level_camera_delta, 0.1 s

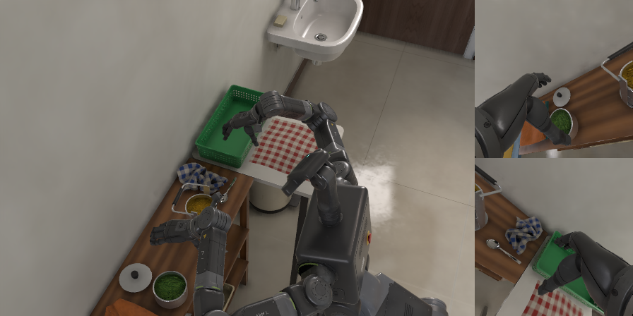R 3 1483 1392, 0 100 0, -95 0 31, 96, tips 15 -12 123, 21 106 124, 4 106 125, -13 107 122, -28 104 102. L -194 1461 942, -14 99 4, 96 14 -24, 96, tips 15 23 117, 21 -117 118, 4 -118 119, -13 -118 115, -27 -112 97. Base. Camera 1656, 0 75 66, 100 1 0

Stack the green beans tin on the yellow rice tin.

R500500500 L482516453500499500500t500500500i500500500m500500501r500500500l499498498 B500500500
